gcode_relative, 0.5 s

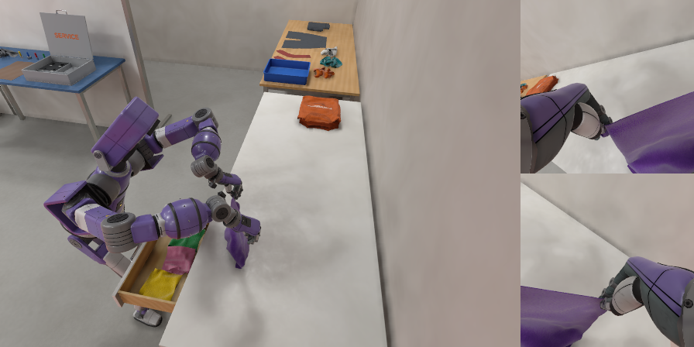R 658 -59 1030, -6 13 -99, 97 26 -3, 0, tips 15 43 124, 22 49 125, 7 49 126, -13 47 122. L 539 113 1030, 7 -5 -100, -71 -70 -1, 0, tips 4 -53 120, 20 -42 122, 9 -58 129, -12 -47 122. Base. Camera 869 -733 1956, -19 73 -66, 96 27 2

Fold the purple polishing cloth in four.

T1 G91 G1 X24.0 Y6.1 Z-19.9 A0.8 B-1.3 C0.0 S0.0
T2 G91 G1 X25.0 Y5.7 Z-20.1 A0.6 B-1.4 C-2.2 S0.0
